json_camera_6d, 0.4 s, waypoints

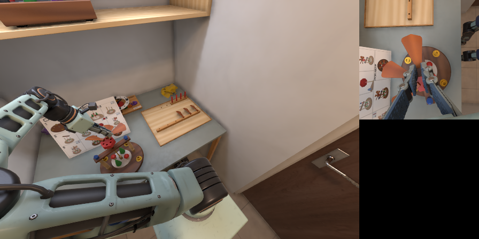R -364 67 603, 23 43 87, 73 51 -45, 11. Base. Camera 789, 0 -67 -74
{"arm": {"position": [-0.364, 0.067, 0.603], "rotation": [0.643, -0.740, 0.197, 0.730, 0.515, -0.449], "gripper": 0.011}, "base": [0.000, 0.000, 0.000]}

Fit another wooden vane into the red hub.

{"arm": {"position": [-0.363, 0.072, 0.609], "rotation": [0.639, -0.740, 0.209, 0.741, 0.520, -0.424], "gripper": 0.008}, "base": [0.000, 0.000, 0.000]}
